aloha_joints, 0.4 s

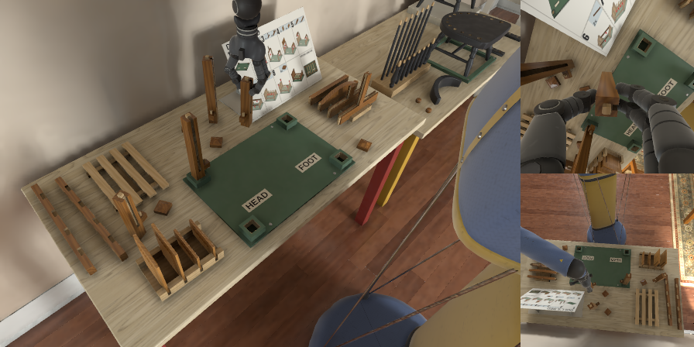R joints 91 46 -118 98 -63 -4 -43, 748 -335 982, 1 0 -100, -100 -8 -1, 26, tips 0 -26 176, 15 23 178, -15 23 178. Torso joints 943. Base. Camera 317 528 1694, 26 -59 -77, -91 -42 2
[1.590, 0.795, -2.057, 1.711, -1.100, -0.064, -0.747, 0.17, 0.000, -0.026, 0.176, 0.015, 0.023, 0.178, -0.015, 0.023, 0.178, 0.943, 0.000, 0.000, 0.000]

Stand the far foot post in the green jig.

[1.602, 0.974, -2.069, 1.846, -1.114, -0.109, -0.566, 0.07, 0.000, -0.005, 0.167, 0.015, 0.006, 0.172, -0.015, 0.007, 0.172, 0.943, 0.000, 0.000, 0.000]
